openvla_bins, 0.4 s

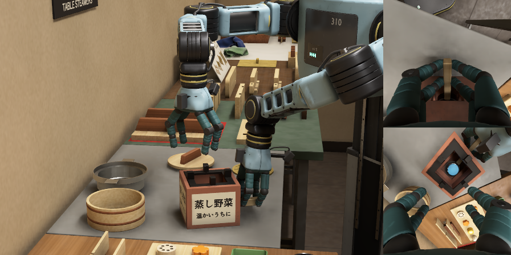R 5 36 1450, 1 96 28, 81 16 -57, 70, tips 18 -43 131, 19 43 131, -19 43 131, -19 -43 131. L 139 171 1525, -11 96 25, 16 27 -95, 8, tips 19 12 130, 19 -12 130, -19 -11 131, -19 13 131. Base. Camera 1471, -1 -96 -27

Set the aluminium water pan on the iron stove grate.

128 128 128 128 128 128 160 128 128 128 128 128 128 128 128 128 128 128 128 128 128 130 128 128 128 0 128 128 128 128 128 128 128 128 128 128 128 128 128 128 128
